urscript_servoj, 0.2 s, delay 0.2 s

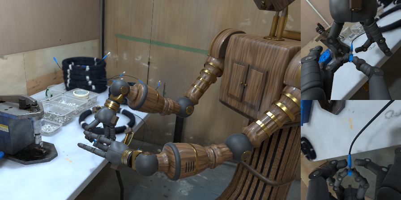R joints 39 -9 77 5 -84 163, 756 -112 847, 51 24 -82, -77 -30 -57, 14, tips 0 -17 129, 23 102 129, 0 15 131, -23 99 132. L joints 37 -10 55 70 -60 -32, 745 -73 854, 42 -89 -17, -74 -23 -63, 2, tips 0 11 144, 23 -77 145, 0 -8 146, -23 -77 145. Torso joints 663. Camera 964 752 1381, -42 -83 -36, -90 42 7
servoj([0.6745, -0.1503, 1.3484, 0.0888, -1.4619, 2.8363]) # right
rq_move(226) # right
set_thumb([0.000, -0.017, 0.129]) # right
set_index([0.023, 0.102, 0.129]) # right
set_middle([0.000, 0.015, 0.131]) # right
set_ring([-0.023, 0.099, 0.132]) # right
servoj([0.6446, -0.1745, 0.9553, 1.2189, -1.0505, -0.5603]) # left
rq_move(251) # left
set_thumb([0.000, 0.011, 0.144]) # left
set_index([0.023, -0.077, 0.145]) # left
set_middle([0.000, -0.008, 0.146]) # left
set_ring([-0.023, -0.077, 0.145]) # left
set_torso([0.663])

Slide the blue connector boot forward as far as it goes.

rq_move(247) # right
set_thumb([0.000, -0.015, 0.129]) # right
set_middle([0.000, 0.007, 0.131]) # right
set_ring([-0.023, 0.103, 0.129]) # right
rq_move(255) # left
set_thumb([0.000, -0.012, 0.131]) # left
set_index([0.023, -0.077, 0.146]) # left
set_middle([0.000, 0.030, 0.119]) # left
set_ring([-0.023, -0.077, 0.146]) # left
